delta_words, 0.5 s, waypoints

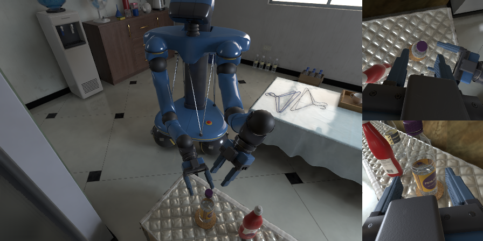R 70 690 400, 30 27 -92, -95 1 -31, 79. L 120 543 361, -50 82 -28, -50 -1 87, 48. Camera 811, -1 64 77, 100 2 0

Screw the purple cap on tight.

done
